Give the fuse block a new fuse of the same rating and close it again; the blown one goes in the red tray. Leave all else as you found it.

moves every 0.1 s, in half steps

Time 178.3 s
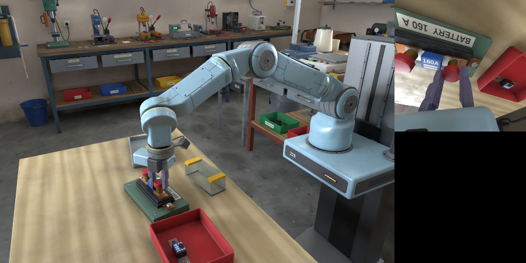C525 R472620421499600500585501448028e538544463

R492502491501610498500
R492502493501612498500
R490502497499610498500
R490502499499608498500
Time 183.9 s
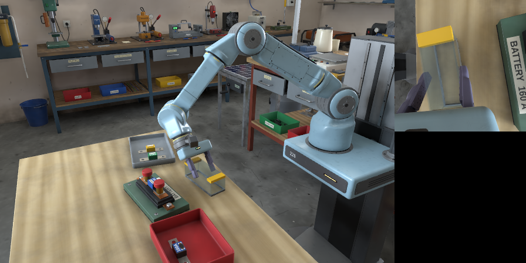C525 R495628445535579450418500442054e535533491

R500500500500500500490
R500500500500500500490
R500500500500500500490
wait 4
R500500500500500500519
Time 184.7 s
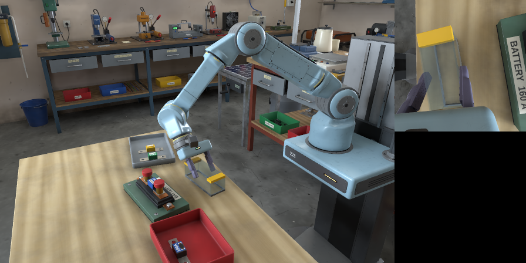C525 R495628445535579450418500442053e535533491

hold
hold
hold
hold
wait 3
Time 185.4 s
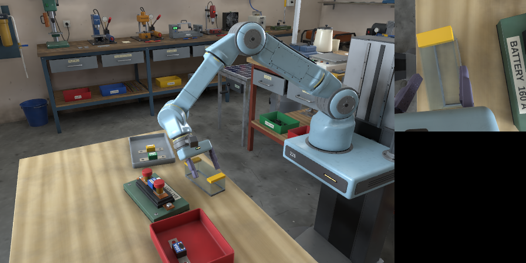C525 R495628445535579450418500442072e535533491

R493492496
R488482492
R492464493
R500450500500494500500
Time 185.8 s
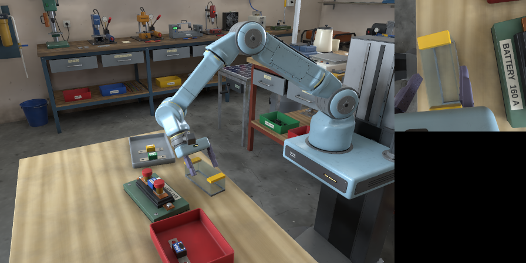C525 R494626444535579450418500442072e536532491

R514448508505466506500
R525460516511436512500
R523476515515422519500
R516492515517422528500
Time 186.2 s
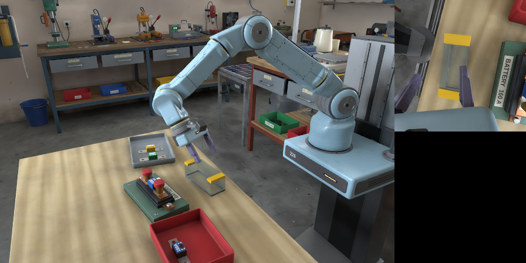C525 R497615446544585472447499415072e539528487

R511500514515420536500
R507502512511416541500
R505504510502412542500
R504504507496410541500
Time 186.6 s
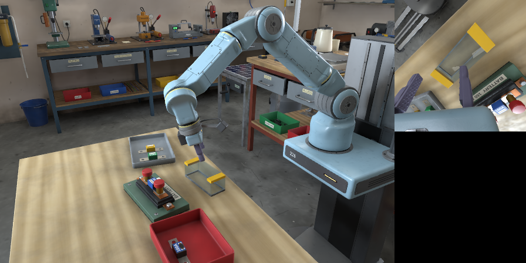C525 R499616449525597501508499400072e546521482

R506500508493410529500
R507500504494412519500
R507500504495430509500
R507500504499446502500
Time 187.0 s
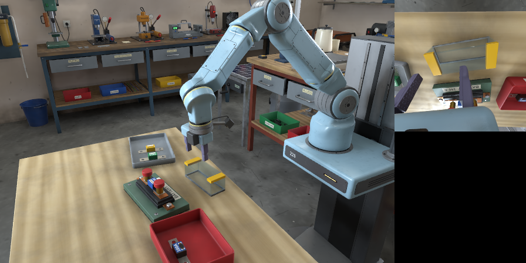C525 R500616450507600506565500424072e551516485

R508500507507436496500
R510500507515420490500
R511500512526410489500
R511498514538410490500
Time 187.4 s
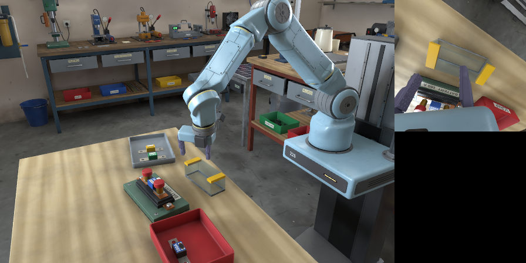C525 R502616452505598521596501473072e551517483

R507498512543412496500
R503498511543418502500e521496458
R503496511539424509500
R502498507533430514500
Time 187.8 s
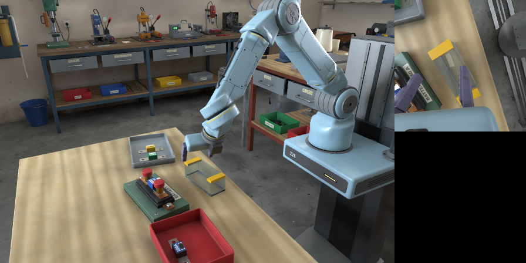C525 R504615455482586548594500535072e555516474

R510508507524450511500
R518518509512474508500
R512514508505490504500
hold
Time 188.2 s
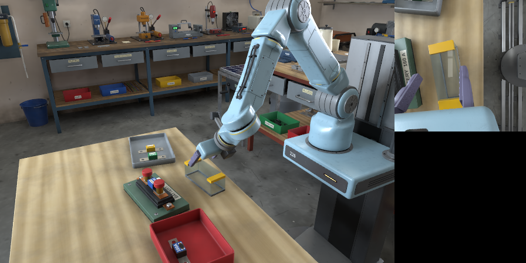C525 R506617456465579551582500558072e559514470

hold
hold
R503518497
R502534494
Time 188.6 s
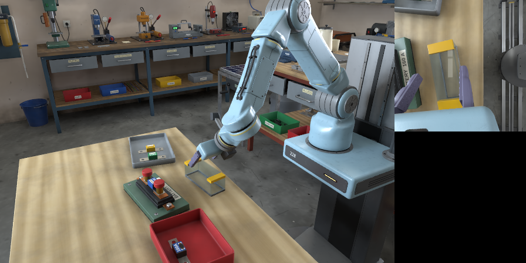C525 R506619456465579551582500557072e559515469

R499540496
R497538497
R495530496
R491520495
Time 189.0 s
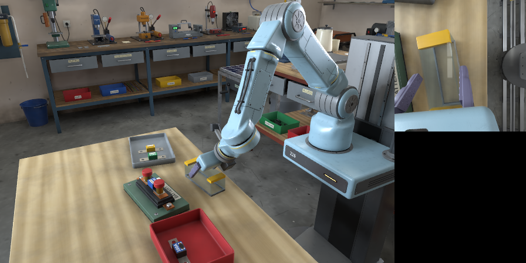C525 R506627455465579551582500557072e555520466

R495510496
hold
hold
R500498500500500500460
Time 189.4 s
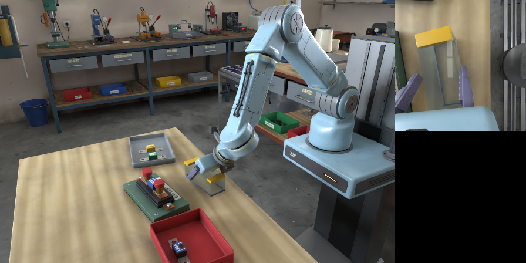C525 R505628454465579551582500557072e554521465

R500500500500500500460
R500500500500500500460
R500500500500500500460
R500500500500500500490
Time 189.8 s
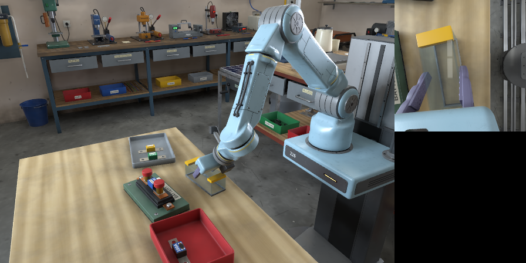C525 R505628454465579551582500557053e554521465

R500500500500500500490
R500500500500500500490
hold
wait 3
R498476499
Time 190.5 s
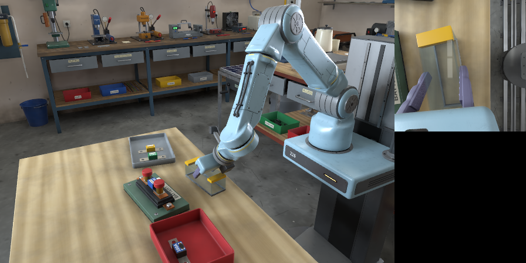C525 R505628454465579551582500557053e554521465

R493452496
R477438487
R457434477
R437442467
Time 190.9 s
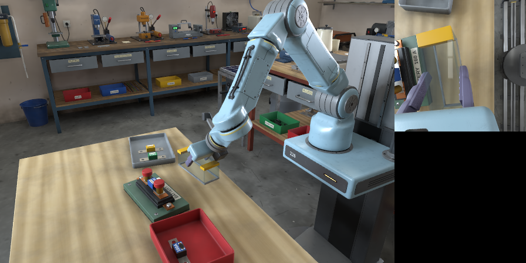C525 R498614451465579551582500557053e557517468

R424454461
R419464457e470536487
R419468455
R422482460
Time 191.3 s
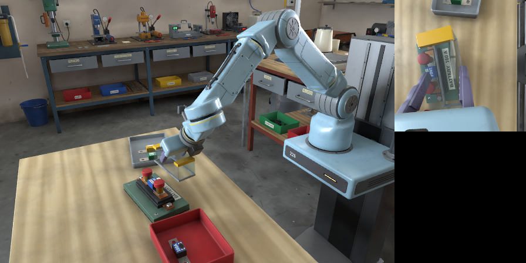C525 R481606441465579551582499557053e552524464

R428498462
R441506468
R459506477
R479502487
